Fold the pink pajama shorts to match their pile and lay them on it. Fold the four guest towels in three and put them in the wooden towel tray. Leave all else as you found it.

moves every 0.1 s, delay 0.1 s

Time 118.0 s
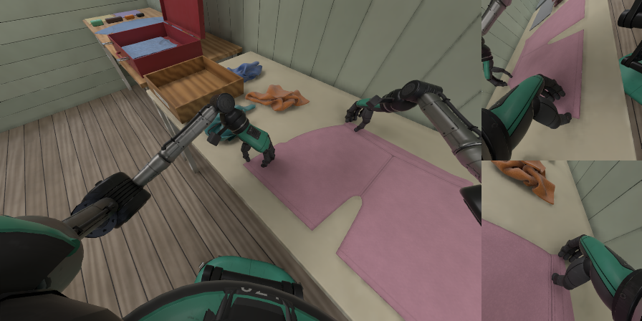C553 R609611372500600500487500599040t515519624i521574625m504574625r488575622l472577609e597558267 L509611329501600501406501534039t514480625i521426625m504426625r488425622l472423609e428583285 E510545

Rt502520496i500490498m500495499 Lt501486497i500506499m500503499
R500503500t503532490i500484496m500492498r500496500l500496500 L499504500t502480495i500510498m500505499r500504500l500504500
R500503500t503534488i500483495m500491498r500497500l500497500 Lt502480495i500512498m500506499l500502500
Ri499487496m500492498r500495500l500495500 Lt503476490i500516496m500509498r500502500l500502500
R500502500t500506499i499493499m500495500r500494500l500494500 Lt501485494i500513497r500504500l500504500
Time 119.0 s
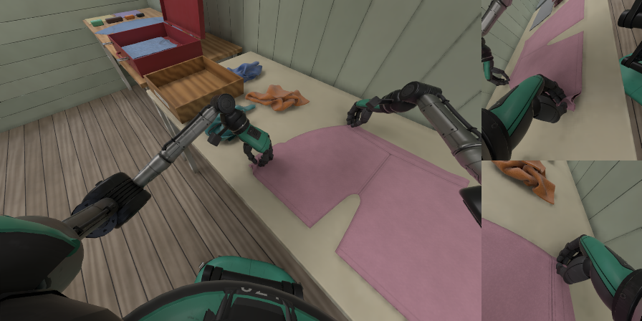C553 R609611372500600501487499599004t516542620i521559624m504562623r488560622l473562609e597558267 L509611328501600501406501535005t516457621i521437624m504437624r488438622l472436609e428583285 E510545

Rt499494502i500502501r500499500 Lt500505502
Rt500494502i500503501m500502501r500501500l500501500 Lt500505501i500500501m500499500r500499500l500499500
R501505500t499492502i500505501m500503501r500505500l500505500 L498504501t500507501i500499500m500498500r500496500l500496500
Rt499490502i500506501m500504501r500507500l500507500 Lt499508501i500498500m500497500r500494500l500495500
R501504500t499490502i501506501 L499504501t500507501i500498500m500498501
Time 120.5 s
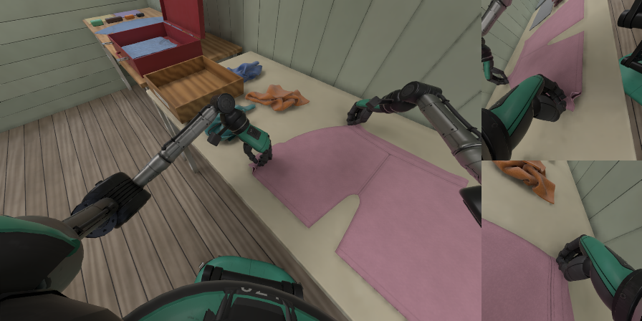C553 R609612372500600500487500599000t516553617i522556623m504555622r488558622l472560609e597558267 L509611328501600501406500535000t516452619i520439624m504441624r488441622l473439609e428583285 E510545

Rt503515492i498485495r500497500l500497500 Lt504478488m501508497r500502500l500502500
R500504500t504516491i498484494m500494498r500497500l500497500
Rt504517490i498483493r500497500l500497500 Li498519493r500502500l500502500
Rt505518489i499482492m501494498 L499504500t503477487i498520492m500509496
Rt505519489r500498500
Ll500501500
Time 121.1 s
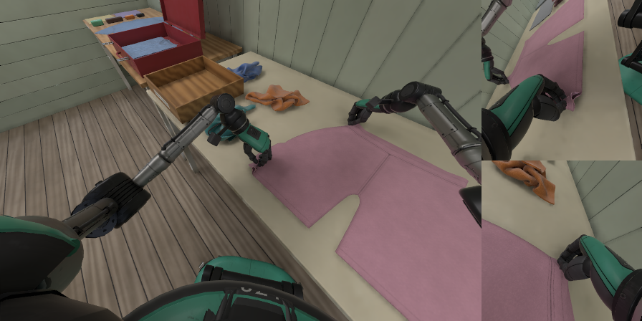C553 R609611372500600501487499599000t514552618i516557624m504554623r488554622l472555609e597559267 L509611329501600501406501534000t516452620i521439625m504441624r488444622l473442609e428583286 E510545

Rl500499500 Li498521492r500501500
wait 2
R501504500
Rm500494497 L500504502t504476486m501509496
hold
R501503500 L500503501
R502499499 L500498500500500501500
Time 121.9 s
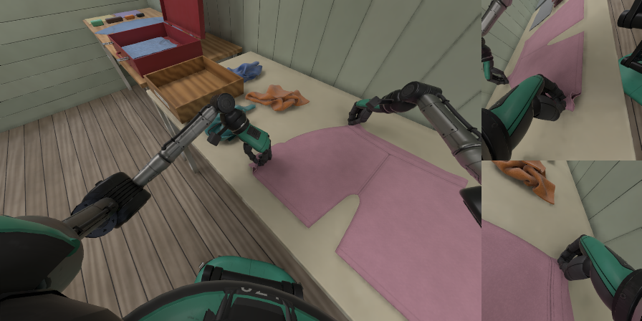C553 R609611372500600501487499599000t514553618i517557625m503554623r488553622l472554609e597559267 L509611329501600500406501535000t515452620i519439625m504442624r488445622l473443609e428583286 E510545

R503494498 L502492498l500501500
R504487497499501500500 L504483496i501522491
R503480496i503480491 L505476494
R503478495 L504473494
R503479495m501494497 L504474494499501501500
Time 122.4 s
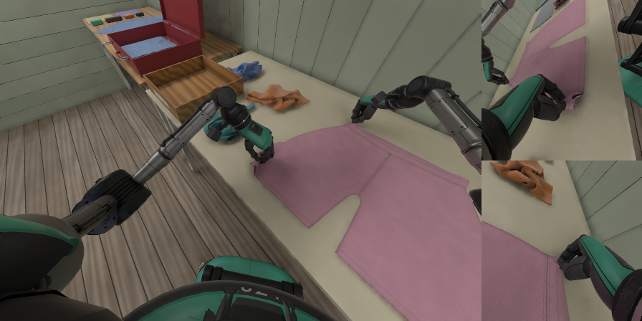C554 R610607370500600500487500599000t514553618i518558625m503554623r488553622l472554609e599557265 L510605327500600501406500535000t515452620i518439625m505442624r488445622l473444609e429581286 E510545

R502484496t501486507i501500501m501501502r500497500l501497500 L504480496
R502492498t500489507i500497501m501499502r500495500l501495500 L502489498
R500498500499500500500t500491506m500498502r500499500l500498500
Ri500493499m500496500l500501500
R499500500t502512495i499491496m500496498
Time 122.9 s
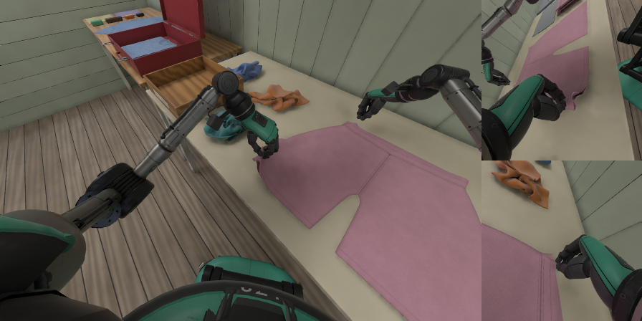C553 R611600369500600499487501599000t515544624i521556626m504553625r488549622l473551609e602556264 L511596325499600500407499535000t515452620i518439625m505441624r488445622l473444609e430579289 E510545

Rt504527487i498484493m501493496 L500500500
Rt503525488
Rt503518492i500489496m500496498r500501500l500501500
R498501498500499500500t502502497i502498498m499506500r499509501l499508501
R496503497500498500500t501478501i501517501m499519502r499523501l498520501
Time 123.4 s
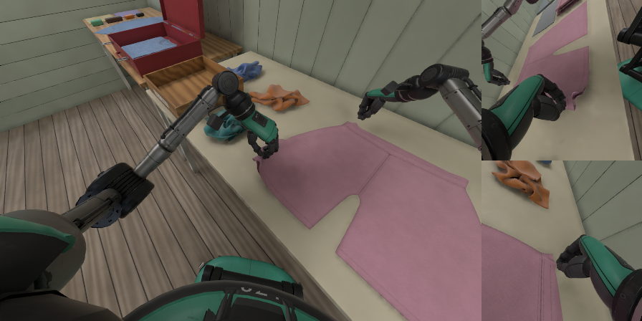C553 R611600369500600499487501599000t514547623i519554626m504551625r488551622l472553609e601556264 L511597325499600500406499535000t515452620i518439625m505441624r488445622l473444609e431579289 E510545

R494505495500497500500t501468501i501524501m499530502r500526500l499523500
R492506494501496500500t500469502i501524501m500522501r501517499
R492506494501495500500t500482500i501513499m501512499r501510499l501511499
R492506494500495500500t500493500m501503499l502507499
R492507494500496500500
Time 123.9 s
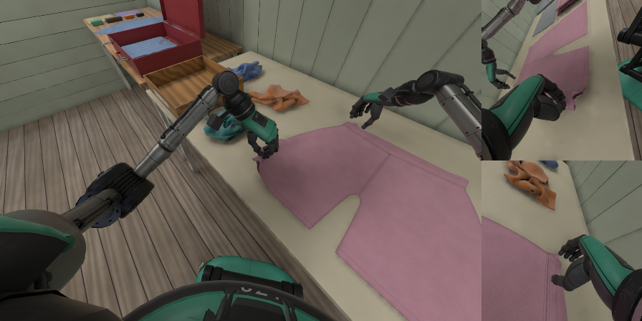C553 R608603367500600500481500598050t515515624i521580626m503580626r488578622l471578610e603558261 L511597325499600500406499535000t515452620i518439625m505441624r488445622l473444609e431579289 E510545

R493506495500496501500
R495505496500497501500t500501501i500499500m500499500
R496503497500498500500t500501500
hold
hold
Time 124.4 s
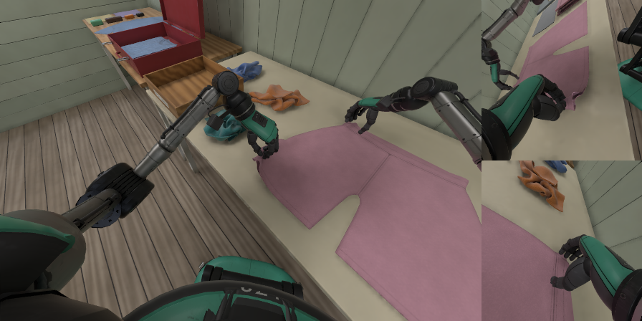C553 R604606365500600500475500597052t515513625i521581626m504580626r488581622l473583609e603560259 L511597325499600500406499535000t515452620i518439625m505441624r488445622l473444609e431579289 E510545

hold
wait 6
R500501500
R499506500
R499510500
R500513500
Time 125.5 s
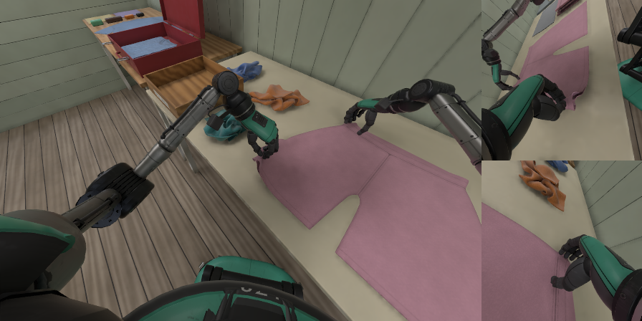C553 R604608364500600500475500597052t515513624i521580626m504580626r488581622l473583609e603560259 L511597325499600500406499535000t515452620i518439625m505441624r488445622l473444609e431579289 E510545

R500511500501499500500
R499508500
R500505500500500500500
Rm500501500
hold
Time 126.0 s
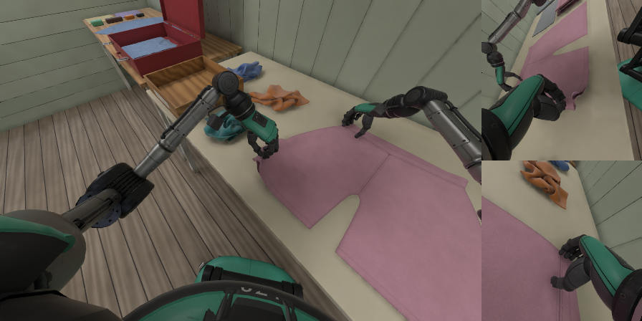C553 R604611365500600501475499597052t515513624i521580625m504579625r488581622l473583609e602562259 L512597325499600500406499535000t515452620i518439625m505441624r488445622l473444609e431579290 E510545

R500504499m500502500
Rt501501500
L500499500
Ri499501500
Rt501501501
Rm501501501
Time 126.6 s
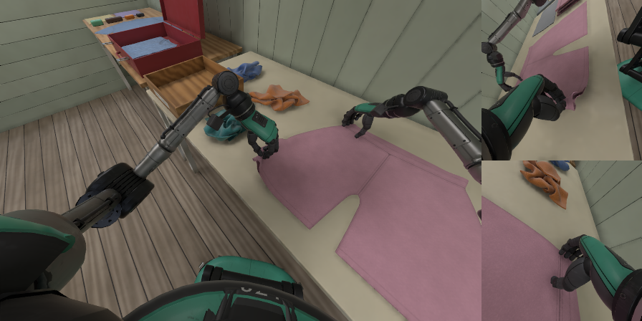C553 R604611365500600501475499597052t515513624i521580625m504580625r488581622l473583609e603562259 L511596325499600500406499535000t515452620i518439625m505441624r488445622l473444609e431579289 E510545

hold
R500504500t501503500i500497500m500498500r500497500l500497500
Rt501510499i500495500r500494500l500494500
Rt502523496i500488499m500494499
Rt503533491i500483497m500491498r500496500l500496500
Rt503532490i500482496m500489498r500495500l500495500
Rt501514496i500488498m500491499r500492500l500492500
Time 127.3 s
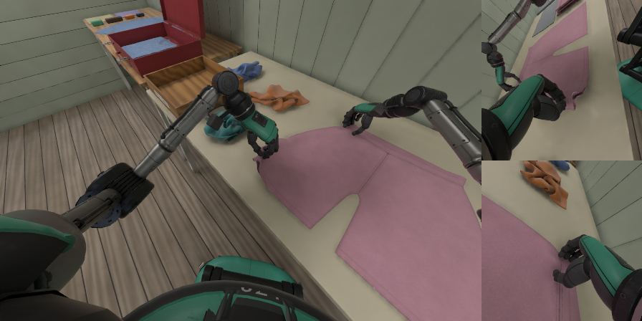C553 R604611365500600501475499597024t516534621i520570624m504575624r488575622l473577609e602562259 L511596325499600500406499535000t515452620i518439625m505441624r488445622l473444609e431579289 E510545

Rt499498502i500496500r500491500l500492500
Rt498492504i500499501m500497501r500492500l500493500
R501503499t498490504i500501501r500494500l500495500
Rt499491503i500502501m500499501l500496500
R501504499t499493502r500497499l500497500
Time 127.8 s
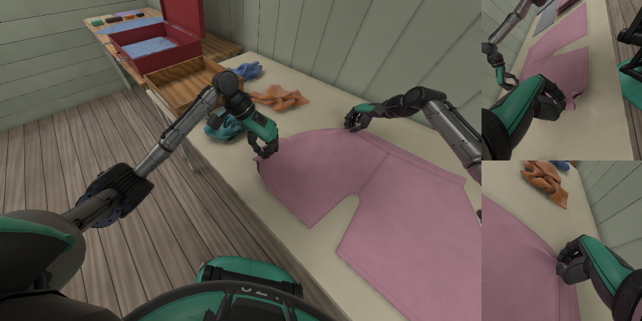C553 R604611365500600501475499597009t516540621i521561624m504566624r488564622l472566609e602562259 L511596325499600500406499535000t515452620i518439625m505441624r488445622l473444609e431579289 E510545

Rt500494502i500503501m500500501
hold
Rt500495501i500504501m500501501r500502500l500502500
Rt499493501i500506501m500503501r500506500l500506500
Rt499492501i501507501m500504501r500507500l500508500
Rt499492501
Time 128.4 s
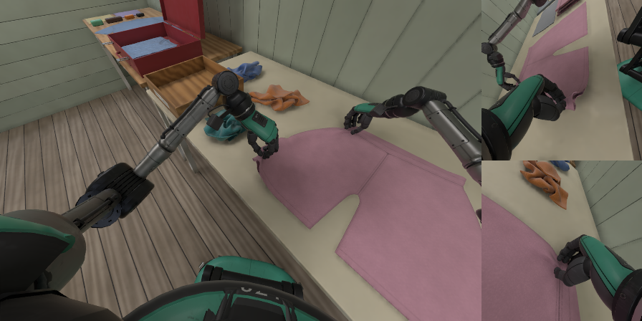C553 R604611365500600501475499597017t516531623i520563624m504565624r488564621l472566609e602562259 L512596325499600500406499535000t515452620i518439625m505441624r488445622l473444609e431579289 E510545

Rt500493501i501506501m500504501r500503500
Rt500498501i500501501m500500501r500498500l500498500
Rt500506499i500499500m500499500r500495500l500495500
Rt502519495i499492498m500496499l500495500
R501504498t503530489i499486496m500492498
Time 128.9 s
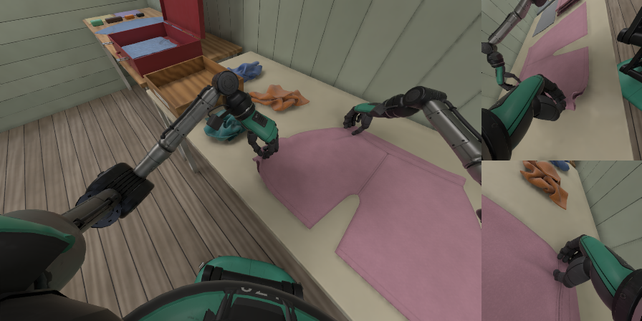C553 R604611365500600501475499597023t515528623i521566625m504567625r488567621l472569609e602562259 L512596325499600500406499535000t515452620i518439625m505441624r488445622l473444609e431579289 E510545

Rt503529487i499485495m500491497r500498500l500498500
R501503499i500488496m500492498r500497500l500497500
R501503499t503519490i500486495m500493498r500497500l500496500
Rt503520490m500493498r500497500
R500504499t502521489i499484495m501492498r500497500l500497500
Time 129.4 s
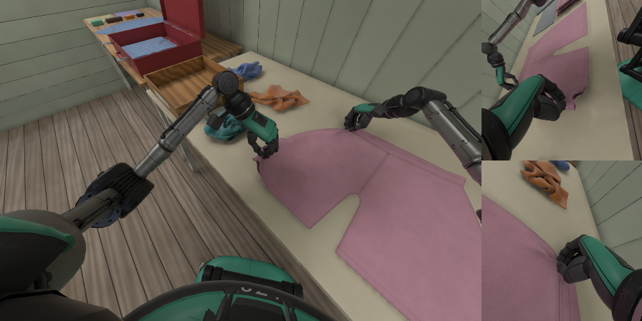C553 R604611365500600501475499597000t517546619i521560623m504561623r488562621l472563609e602562259 L511596325499600500406499535000t515452620i518439625m505441624r488445622l473444609e431579289 E510545

Rr500497500
Rt502522488i499483494m501491497r500497500l500498500
Ri499482494m500491497r500497500l501498500
Rt503523487i499482493l501498500
Rt503524487m500491497r500498500l500498500
Ri500481492m501491496r500498500l500498500
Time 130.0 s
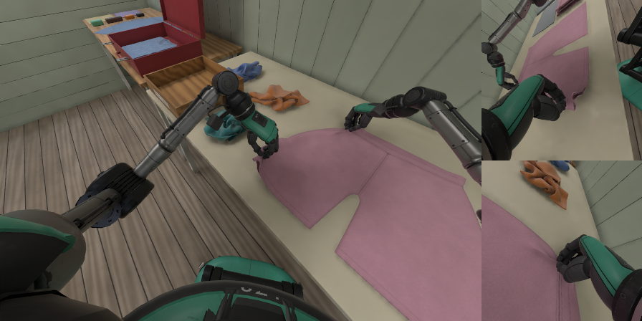C553 R604611365500600501475499597000t517546620i520559624m504559624r488557622l473559609e602562259 L511596325499600500406499535000t515452620i518439625m505441624r488445622l473444609e431579289 E510545

R501504499t503525486
Rm500490496l500499500
Rm500490496r500499500
Rl500499500
Rt503525486i498480492r500499500
Rm500491496r500499500l500499500
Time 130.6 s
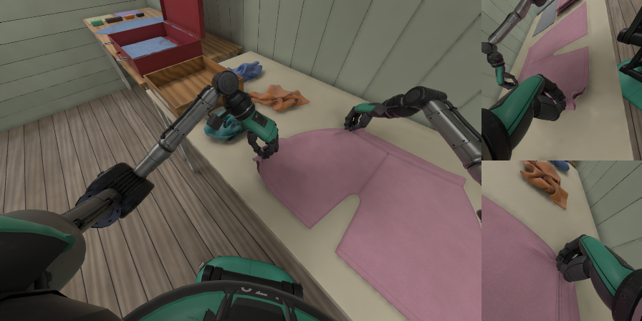C553 R604611365500600501475499597000t517547620i521559625m504556624r488555622l472556609e602562259 L511596325499600500406499535000t515452620i518439625m505441624r488445622l473444609e431579289 E510545

hold
Rt503525486r500499500l500499500
Ri499479491r500499500
R502503499 L501498500
R503498497t504525485r500499500l500499500 L503493497500501500500
R505492495499499500500 L506486494500502500500
R506484494499498500500m501491496 L509479489500503500500
R506478493500498500500 L511475486500504499500
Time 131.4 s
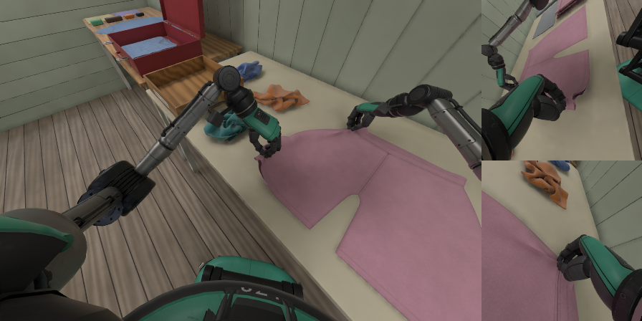C554 R605609363500600500474500596000t516548620i519560625m503555624r488553622l472554609e603562258 L513592323499600500407499537000t515452620i518439625m505441624r488445622l473444609e431579290 E510545

R507478492500498500500 L512475484500504499500
R507481491499498500500t504525485i501478491 L512476484500504500500
R507483492499497500500 L513478483500504500500
R507485492r500499500 L514479483500503500500
R508486490500498500500t503524486l500499500 L515481482500503500500e507488510
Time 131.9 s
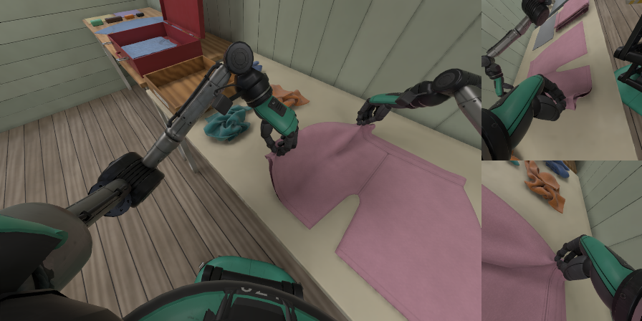C553 R608599359500600499469501595000t518550620i527557625m503554624r488553622l472554609e607558255 L519580315500600500410500543000t515452620i518439625m505442624r488445622l473444609e437575293 E510545

R509487489500498500500t502524486i493481492m501493497 L516481481500503500500e506486511
R508488490500497500500r500499500 L516482480499503500500e510489508
R508489490500497500500m501492497 L517483479499503499500e510487508
R508490490t502525485i492480491r500499500l500499500 L518484478500503499500e508485509
R509492490499498500500r500499500 L517487479500503500500e507484510
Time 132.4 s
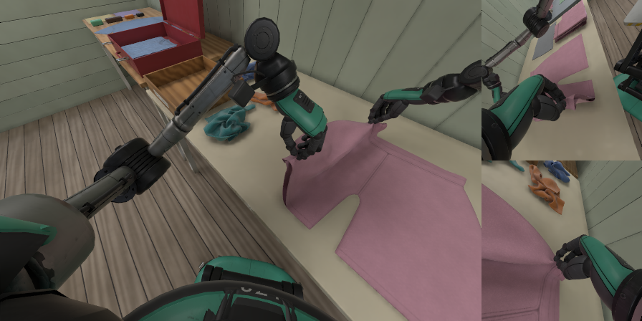C553 R613593354500600500465500594000t518550620i527557625m503552624r488551622l472553609e610556252 L528571305500600500412500548000t515452620i518439625m505442624r488445622l473444609e442569298 E510545

R507495492r500499500 L514490483e506487508
R505496494500499500500i489482492r500499500l501499500 L509493489499501500500e504490505
Rt502517489m501494497 L504497494
Rt503508495r500499500
Rt505507496i499489495 L499500500
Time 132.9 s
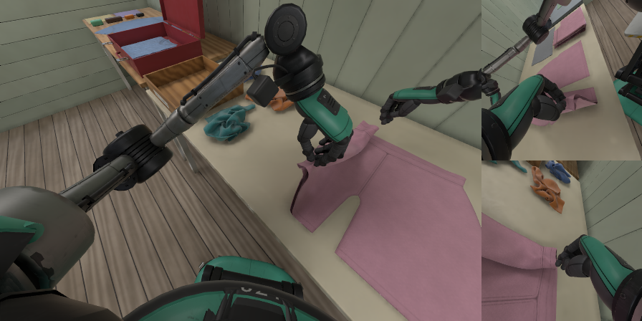C553 R615590351500600499464501593000t513565612i520547621m504547622r488550622l473552609e612555249 L533567298500600500414500551000t515452620i518439625m505442624r488445622l473444609e445563302 E510545

hold
R500500500r500501500l500501500
Rt506508495
Rt505508495i499489494
Rt503502500i500493496m501499499
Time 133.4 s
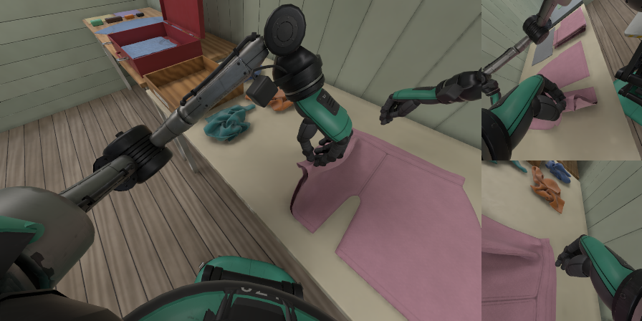C553 R615591351500600499464501593000t513565613i521547622m504547622r488550622l473553609e612555249 L533567298500600499414500550000t515452620i518439625m505442624r488445622l473444609e445563301 E510545

Rt502495504i501497497m500501500
Rt500487508i501502499m500503501
Rt498480511i501507501m499505502
Rt498478511i501507502m499506502
Rt498478511i501506502
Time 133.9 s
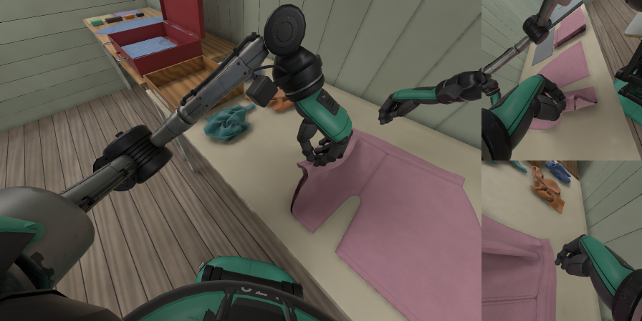C553 R615591351500600499464501593000t514563616i523549621m503549622r488550622l473553609e612555249 L533567298500600499414500550000t515452620i518439625m505442624r488445622l473444609e445563301 E510545

hold
R499500500t497480507i502505501m499506502r500503500l499502500
R496501500t497468508i503513503m499513503r500509500l497512502 L501500500
R493504501500499500500t495456507i502527503m500528503r499527501l498522502 L501501501
R491506502500498500500t496454505i502529502m500529502r500528500l500524500 L501502502
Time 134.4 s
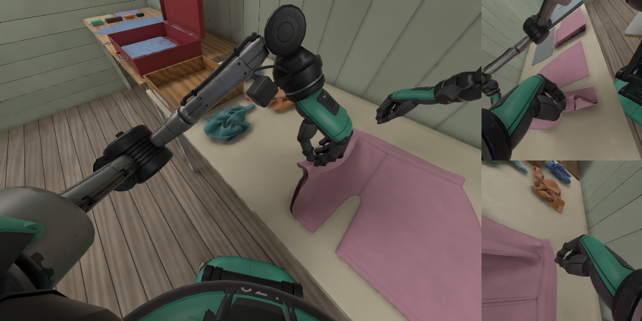C553 R614591351500600499464501593000t513547624i525558623m502557624r488557622l470560611e612556249 L533567298500600499414500550000t515452620i518439625m505442624r488445622l473444609e445563301 E510545

R490507503500498500500t500473500i500520500m501516500l501517499 L501503502
R489507503500498500500t502488499i498509500m501508499r500509499l502511498 L502503502
R489507502t502496499l502506499 L502502502
R490507502500498500500t502499499i497500500 L502502502e498496502
R489507503501498500500i498499500 L502502502e496494503
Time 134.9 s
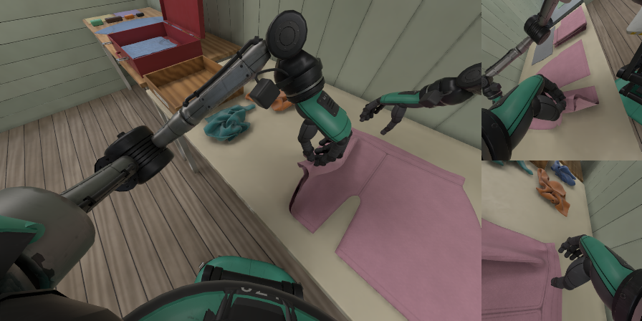C553 R609595353500600499461501592058t512510625i524584625m503582625r487582622l472584609e611557250 L534569300500600499414500551000t515452620i518439625m505442624r488445622l473444609e445564301 E510545

R489507503501498500500 L501502502e496493503
R489508503500498500500t501500500i499499501 L501502502e497495502
R489507503500498500500 L502502502
R489507503 L502503502
R489507502500498500500t501501499i499500500 L502503502
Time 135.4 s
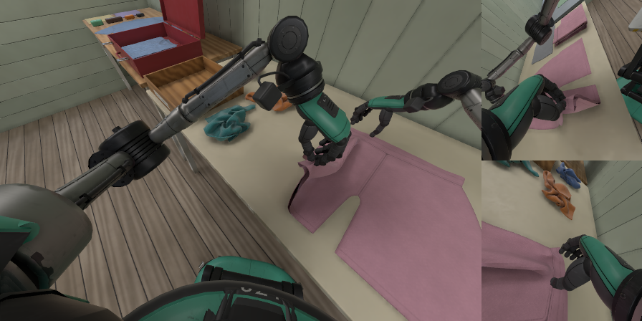C553 R603599355500600500457500590057t514510625i522583625m503583625r487583622l473585609e609559252 L535570301500600500414500551000t515452620i518439625m505442624r488445622l473444609e444561303 E510545

R489507502500498500500i499500500 L501502502
R489507503500498500500 L501502502
R490506503 L502502502
R493505502501499500500 L502502502501501500500
R496503501
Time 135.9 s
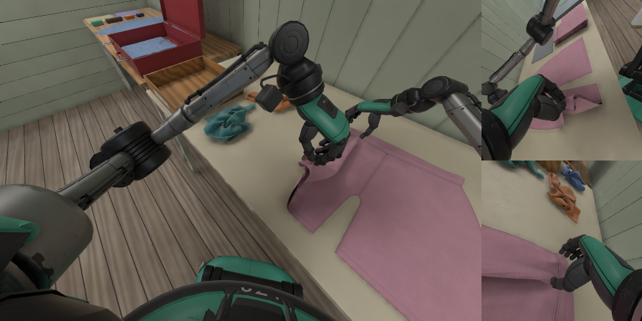C553 R598603356500600500455500589056t514511624i521583625m503583625r487583622l473585609e607561253 L536572302500600499414500551000t515452620i518439625m505442624r488445622l473444609e444562302 E510545

R498501500
hold
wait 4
R500501499
R501505498
R501511498499499500500
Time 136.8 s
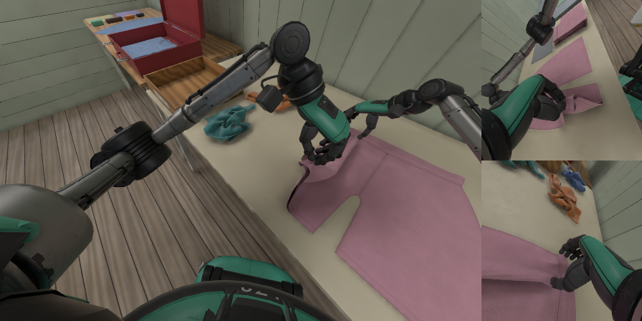C553 R597604356500600500454500589056t514511624i521583625m503583625r487583622l473585609e607562253 L536572302500600500414500551000t515452620i518439625m505442624r488445622l473444609e445561302 E510545

R502515497
R502515496
R502512496
R501509498
hold
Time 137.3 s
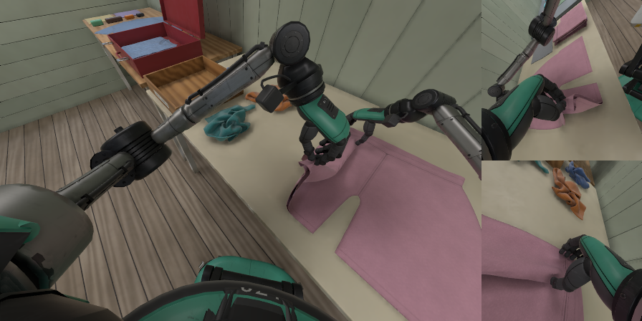C553 R598610354500600500454500589057t515511624i521583625m503583625r487583622l473585609e606564252 L536572302500600500414500551000t515452620i518439625m505442624r488445622l473444609e445562302 E510545

hold
Rt500501501m501499501
hold
R501503499
hold
Rt500501500
Rt500499500r500497500l500497500
Rt501512498i500493499m500496499r500494500l500494500
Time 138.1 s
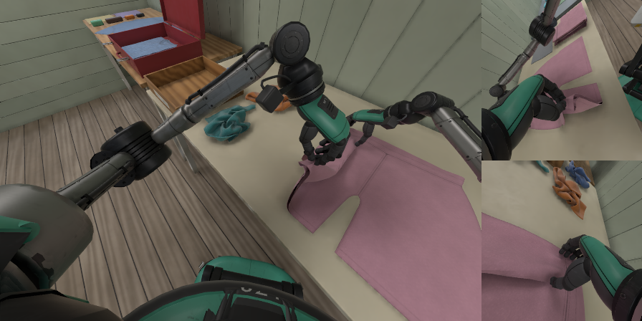C553 R598611355500600500454500589056t515511625i521583625m504582626r487583622l473585609e607564252 L536572302500600500414500551000t515452620i518439625m505442624r488445622l473444609e445562303 E510545

Rt502527495i499486498m500492498
R500504500t503538490i499480497m500488498r500496500l500496500
Rt502533490i500483497m500488498r500494500l500495500
Rt501515495m500490499r500491500l500492500
Rt499497502i500496500m500493500r500490500l500490500
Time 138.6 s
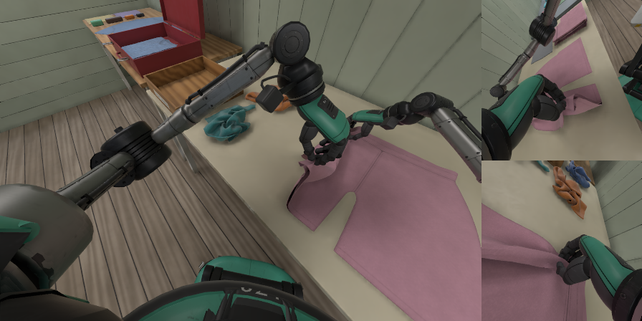C553 R598611355500600500454500589005t518546617i521563623m504570623r487574622l473576609e606564252 L536572302500600500414500551000t515452620i518439625m505442624r488445622l473444609e445562302 E510545

R500502499t498490505i500499501m500497501r500492500l500491500
R500503499t498489505i500500501m500498501r500494500l500494500
Rt499491504m500499501r500496500l500496500
Rt499494502i500502501m500499501r500497500l500497500
R500504499t499494502r500497500
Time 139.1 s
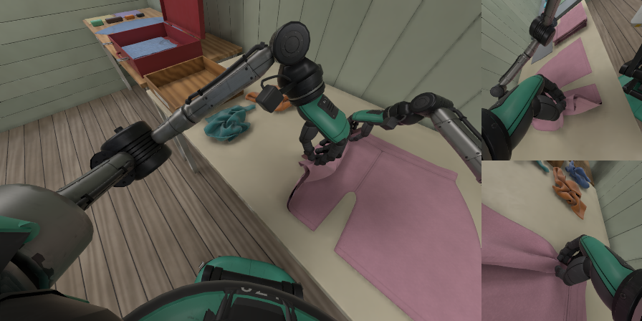C553 R598611355500600500454500589013t516535622i521562624m504565624r487563622l472564609e606565252 L536572302500600500414500551000t515452620i518439625m505442624r488445622l473444609e445562303 E510545

Ri500503501m500500501r500499500l500499500
Rt499492502i500506501m500503501r500505500l500505500
Rt499488501i500510501m500507501r500510500l500510500
Rt499487501i500510501m500508501r500512500l501510500
Rt500487501i500509501m500508501l500508500
R501504499t500490501i501507501m500506501
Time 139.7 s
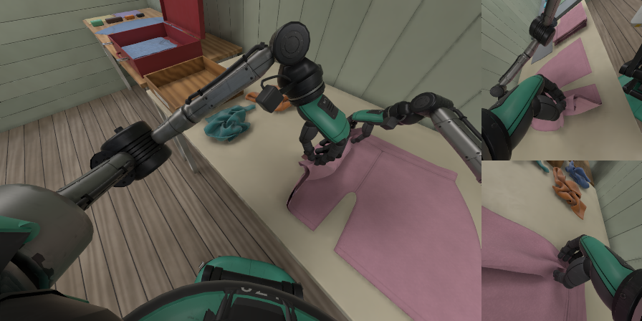C553 R598611355500600500454500589031t515525623i521571625m504571625r487572622l473573610e606565252 L536572302500600500414500551000t515452620i518439625m505442624r488445622l473444609e445562303 E510545

Rt500491501m500505501
R500504499t500493501i501504500
Rt500499501i500501500m500502501r500496500l500497500
R500504499t501513498i500494499m500497500r500495500l500495500
Rt502527493i499486497m500493498
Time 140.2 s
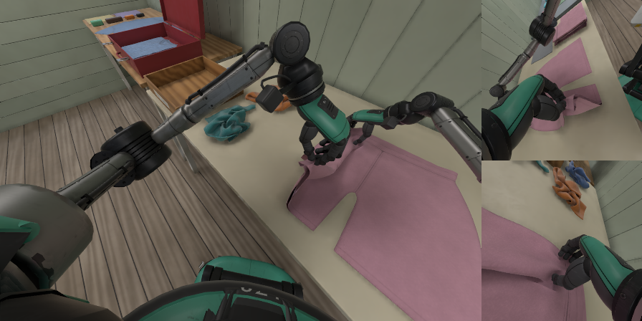C553 R598611355500600500454500589041t515519624i521575625m504575625r487572622l472574610e606564252 L536572302500600500414500551000t515452620i518439625m505442624r488445622l473444609e445562303 E510545

Rt504538486i499480495m500490497
Rt503530487i499482495m500490497r500497500l500497500
Rt502515494i500489497m500492499r500495500l500496500
Rt501507498i500491498m500495500r500495500l500495500
R500503500t500501501i500493499m500497501r500495500l500495500
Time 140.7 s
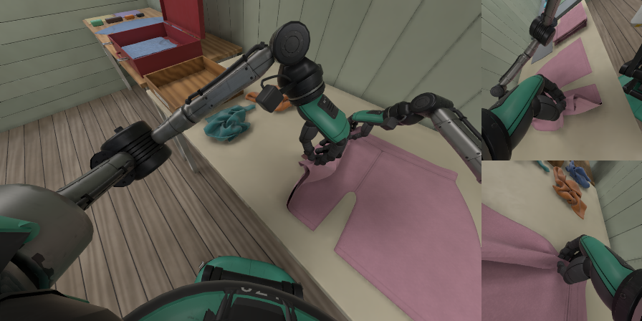C553 R598612355500600500454500589002t517546618i521562623m504565623r487566622l472568610e606565252 L536572302500600500414500551000t515452620i518439625m505442624r488445622l473444609e445562303 E510545

Rt500496503i500496500m500499501r500496500l500496500
Rt500494503i500497500r500497500l500497500
Rt500495502i500498500m500500501
Rt499493502i500501500m500501501r500501500l500501500
Rt499491503i500504501m500502501
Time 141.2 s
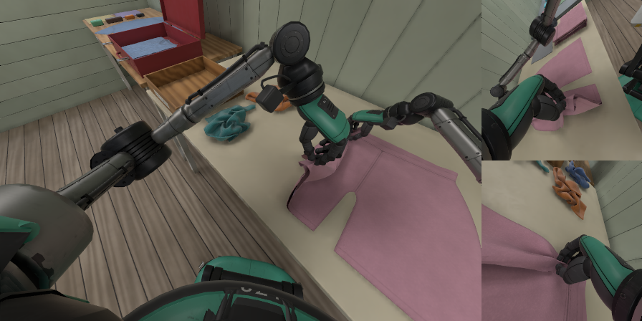C553 R598611355500600500454500589007t516540621i521560624m504563624r487561622l472563610e606565252 L536572302500600500414500551000t515452620i518439625m505442624r488445622l473444609e445562303 E510545

Rt500498501i500501500r500499500l500499500
Rt501507498i500497499m500499500
Rt501515495i500492498m500497500
Rt502523490i500488496m500494498
Rt503525487i499485495m500493498
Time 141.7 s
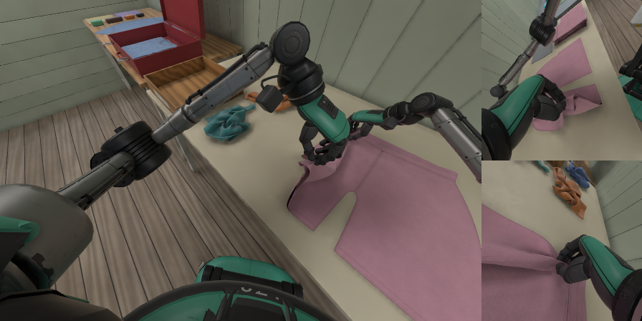C553 R598611355500600500454500589003t516543621i521560624m504562624r487561622l472562610e606565252 L536572302500600500414500551000t515452620i518439625m505442624r488445622l473444609e445562303 E510545

Rt504525487i499484494m500493498r500499500l501499500
Rt504525486m500493498r500498500
Rt504525486i500482493m500492497l500498500
Rt504526486r500498500l500498500
hold
Ri498481493r500498500l500499500
Rm501492497l500499500
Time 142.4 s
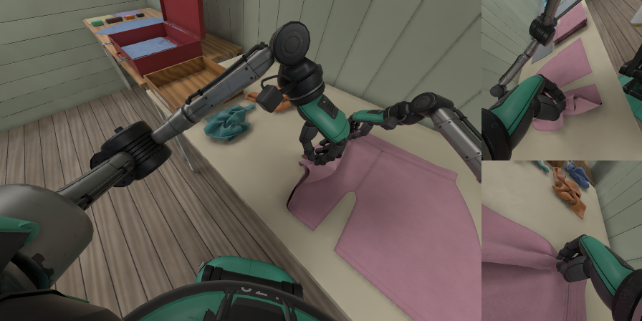C553 R599611355500600500454500589000t516545621i522560625m504560623r487558622l472559610e606565252 L536572302500600500414500551000t515452620i518439625m505442624r488445622l473444609e445562303 E510545

Rt504526485
Ri499480492m501491497r500499499l500499500
Rt504527485
Rr500499500l500499500
Ri497480492r500499500
Rm500491497l500499500
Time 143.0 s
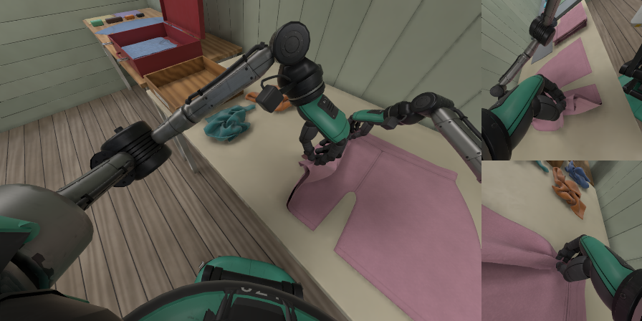C553 R599611355500600500454500589000t516545621i523560625m505559624r487556622l472558610e606565252 L536572302500600500414500551000t515452620i518439625m505442624r488445622l473444609e445562303 E510545

Rr500499500
Rt504528484i498479491
Rr500499500l500499500
R501503499
R503498498 L500499500
R504491496 L499497500
R506483495500499500500r500499500 L498496499500501500500
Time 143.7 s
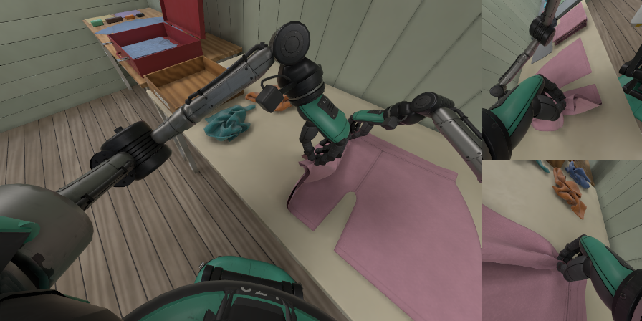C553 R599611354500600500453500588000t515546621i520560625m504559624r487555622l472556610e607564251 L536572302500600500414500551000t515452620i518439625m505442624r488445622l473444609e445562303 E510545

R506477495m501491496 L497495498
R506476495500499500500i500478491 L497495497500501500500
R506477495499499500500 L497495498
R506477495499498500500m500491496 L498496498499501500500
R506479495t504528484i492483493m500490496r501499500l500499500 L498496498
